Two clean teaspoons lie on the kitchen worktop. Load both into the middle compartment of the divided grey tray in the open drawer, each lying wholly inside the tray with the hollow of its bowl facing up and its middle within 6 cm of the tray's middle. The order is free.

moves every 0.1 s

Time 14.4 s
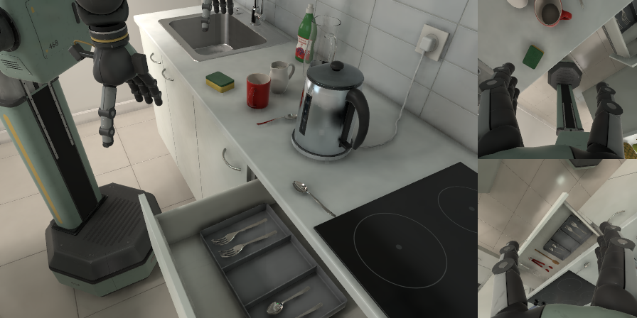C542 R448597388501600500531500595126t500425645i523574647m500574647r477574647e373524390 L484589504501600500469500405126t500576645i523426647m500426647r477426647e431514561

R499499501 L499499501
Ri500503499r500503499
Ri500511495r500511495
Ri500517491r500517491
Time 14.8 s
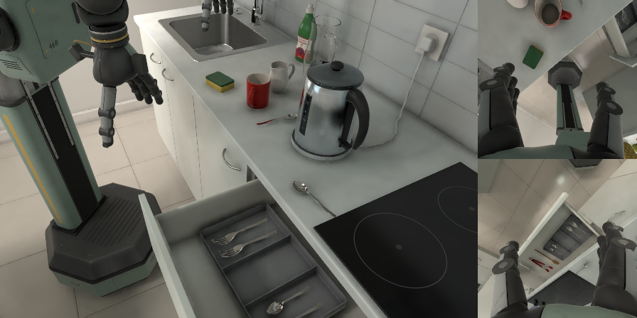C542 R448597388501600500531500595126t500425645i523580644m500574647r477580644e373524390 L484588504500600500469500405126t500576645i523426647m500426647r477426647e431514560

Ri500521487r500521487
Ri500516489r500516489
Ri500511492r500511492
Ri500507495r500507495
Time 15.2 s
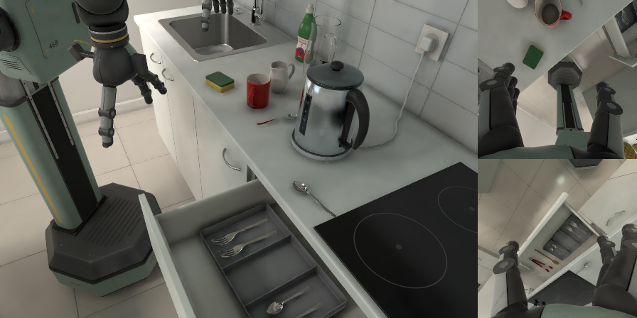C542 R448597388501600500531500595126t500424645i523599632m500574647r477599632e373524390 L484588504500600500469500405126t500576645i523426647m500426647r477426647e431514560

hold
Ri500502498r500502498
R500499501t500504500m500496500
R503500500t500507500m500493500
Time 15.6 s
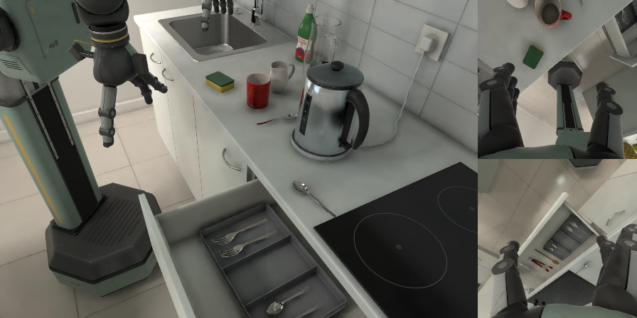C542 R448597387501600500531500595126t500427645i523599632m500571647r477599632e373524390 L484588504500600500469500405126t500576645i523426647m500426647r477426647e431514560

R503500500500500499500t500510500m500490500
Rt500511500m500490500 L499500501
Rt500509500m500490500
Rt500508499m500490499
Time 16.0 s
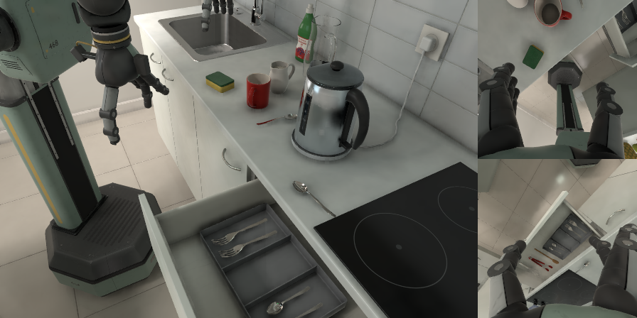C542 R449597387502600500531499595102t500438646i523598633m500558647r477598633e373524390 L484589504500600500469500405126t500576645i523426647m500426647r477426647e431514561

Rt500506499m500489499
Rt500506500m500489500
Rt500507500m500489500
R499499500t500508500m500489500
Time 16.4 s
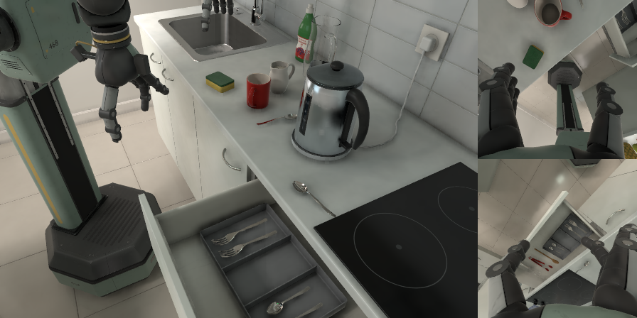C542 R449597387502600500531499595082t500445645i523598633m500545646r477598633e373524390 L484589504500600500469500405126t500576645i523426647m500426647r477426647e431514561

R499498499t500509500m500489500
R499497498500501499500t500509500m500489500
R498495496500501498500t500509500m500488500
R498493493501501497500t500509500m500488500
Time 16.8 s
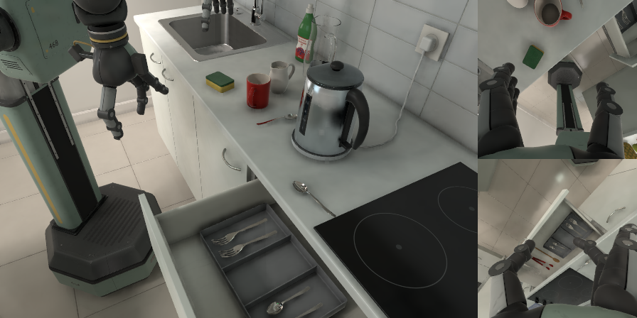C542 R449596385503600500531499595059t500455645i523598633m500532647r477598633e372524390 L484589504500600500469500405126t500576645i523426647m500426647r477426647e431514561

R498491491501502495500t500509500m500488500e491498497
R497490489501503495500t500509500m500495500e488497497
R496489487502503494500t500510500m500495500e487497496
R496488485502502493500t500511500m500497500e484498495
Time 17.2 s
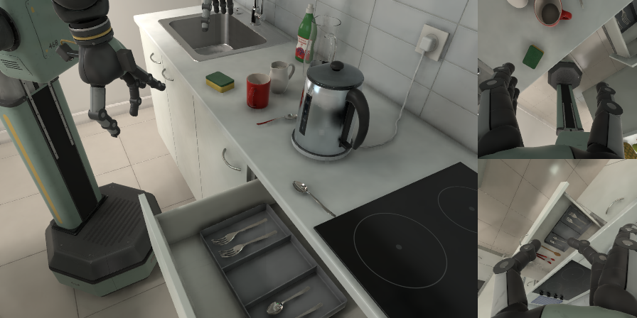C542 R449592380512599503535493593041t500465645i523598633m500523647r477598633e366523388 L484588504500600500469500405126t500576645i523426647m500426647r477426647e431514561

R495487484502503492500t500512499e482499494
R495485482503503492500t500503500e479499494
R494484481503503491500t500508498i500503497m500486496r500503497e478499494
R493483481503503490500t500502500i500505496m500499500r500505496e475501493
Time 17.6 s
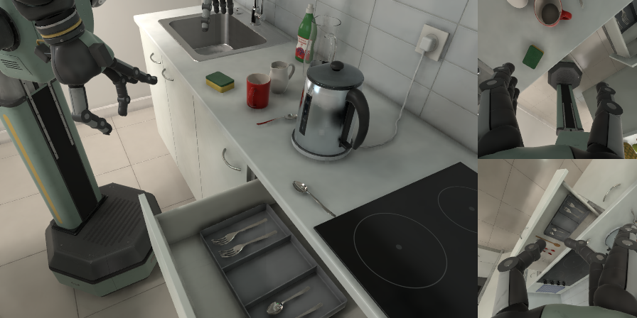C542 R447585371525597506538484591025t500473645i523598634m500516645r477598634e356523385 L484589504500600500469500405126t500576645i523426647m500426647r477426647e431514561

R491483480504503489500t500505500m500502501e473503492
R490483479505503488500t500506499i500504496m500496499r500504496e471505492
R490484480505503488500t500503500i500503497m500503501r500503497e470507492
R490484481506503487500i500503497r500503497e470509491
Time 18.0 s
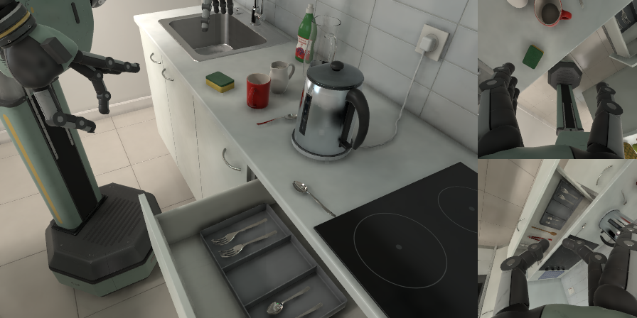C542 R443578362542590512537470588022t500478644i523599632m500517646r477599632e342525381 L483588503500600500469500405126t500576645i523426647m500426647r477426647e431514560

R490485482506502487500e470512491
R489485483506501486500e470515491
R489486484507501485500e470518490
R490487486508500484500m500501500e470521490
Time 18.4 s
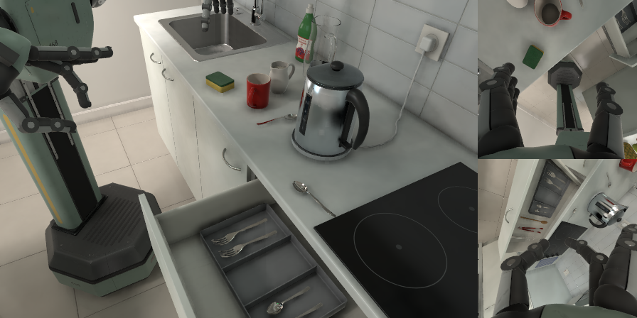C542 R439572354561576520531453583025t500477645i523600631m500520647r477600631e328531377 L484588504500600500469500405126t500576645i523426647m500426647r477426647e431514560

R491488489508499484500e473524490
R492489492508498484500e476527489
R494490495509497484500e478529489
R496490499509496483500e481532489
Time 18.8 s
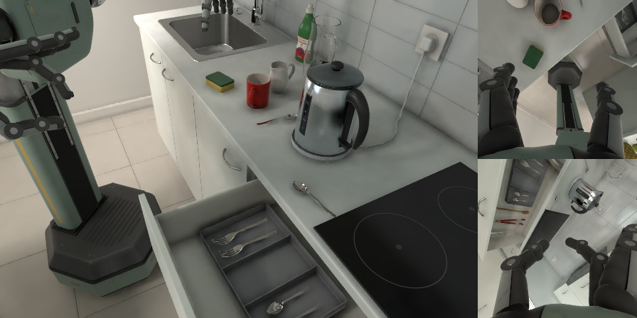C542 R437567350577556532514437577026t500477645i523600631m500521647r477600631e316543373 L483588504500600500469500405126t500576645i523426647m500426647r477426647e431514560

R498490503509495483500e485534489
R500490507509494482500e490536489
R503491508509493482500e494537489
R508496504512495484500e504543486
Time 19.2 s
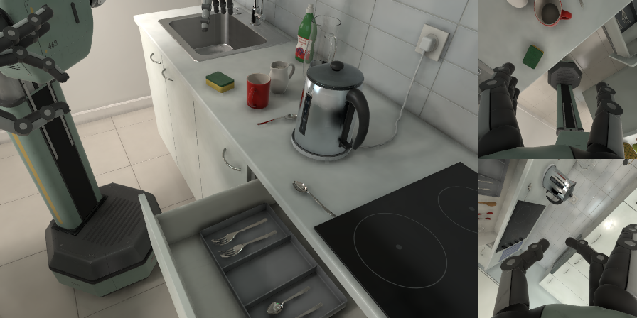C542 R438563353584528545489426567026t500477645i523600631m500521647r477600631e311558369 L483588504500600500469500405126t500576645i523426647m500426647r477426647e431514560

R515507492518500489500
R523521479522504496500
R528534474525507502500
R532542477526508506500e534548489
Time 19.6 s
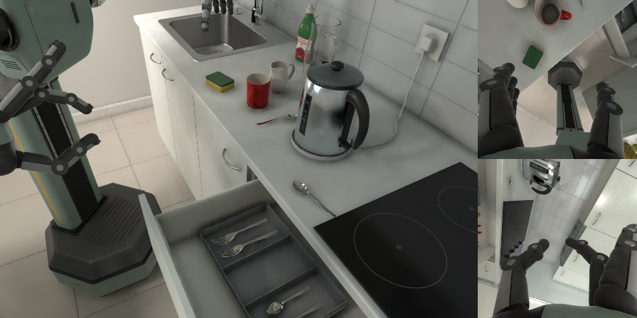C542 R449574343589510545490408539026t500477645i523600631m500521647r477600631e319577362 L484589503500600500469500405126t500576645i523426647m500426647r477426647e431514560

R536541485525507508500e541547492
R542535494522506507500e544539496
R548520501517507505500e545531500
R551506506512509503500e546528503
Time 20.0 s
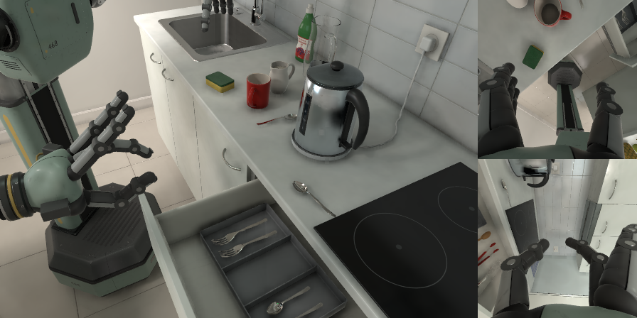C542 R469587340592504539501400509026t500477645i523600631m500521647r477600631e337595360 L484589503500600500469500405126t500576645i523426647m500426647r477426647e431514561

R552493509508510502500e549523506
R550485512505511502500e550519509
R548483517504510503500e551515512
R545483521504508504500e551511515
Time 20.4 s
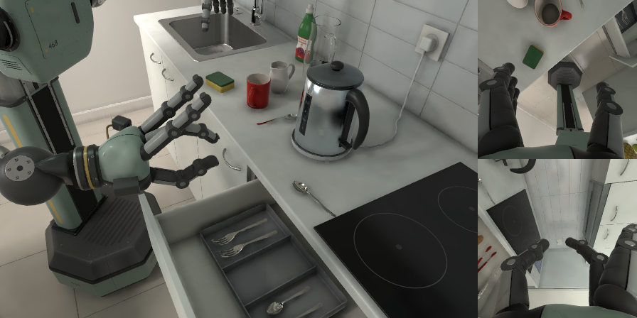C542 R492582346596505526506400499026t500477645i523600631m500521647r477600631e359604364 L484589504501600500469500405126t500576645i523426647m500426647r477426647e431514561

R541484524502507504500e549506516
R538489525499506506500e548502519
R536496522494507507500e544499520
R534503518489507508500e541495520
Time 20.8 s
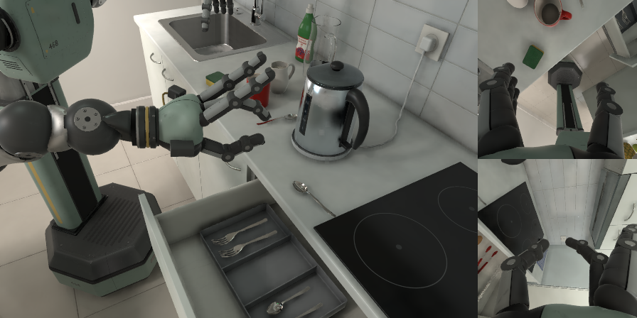C542 R510580355597515517515401502026t500477645i523600631m500521647r477600631e380605372 L484588504501600500469500405126t500576645i523426647m500426647r477426647e431514561

R530508514485507510500e537492520
R527512513482506511500e534491520
R523512513481504512500e531489520
R519512514481503513500e528489520
